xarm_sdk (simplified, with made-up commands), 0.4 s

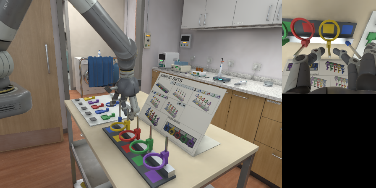R 464 -329 121, 11 2 -99, 26 97 5, 25, tips 0 -25 175, 30 118 163, 0 23 178, -30 118 163. Base. Camera -36 -833 431, 72 63 -29, 67 -74 5
arm.set_servo_cartesian([464.1, -329.4, 120.8, 177.1, 5.5, 164.8])
arm.set_gripper_position(137)
arm.move_thumb(0.0, -25.1, 175.3)
arm.move_index(30.3, 118.3, 162.5)
arm.move_middle(0.0, 22.8, 178.1)
arm.move_ring(-30.3, 117.5, 163.2)
base.move(0.0, 0.0, 0.0)

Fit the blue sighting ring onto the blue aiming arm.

arm.set_servo_cartesian([482.3, -302.9, 180.8, 177.1, 5.4, 164.8])
arm.set_gripper_position(138)
arm.move_thumb(0.0, -25.2, 175.3)
arm.move_index(30.3, 124.4, 156.4)
arm.move_middle(0.0, 22.6, 178.0)
arm.move_ring(-30.3, 125.1, 156.7)
base.move(0.1, 0.0, 0.0)
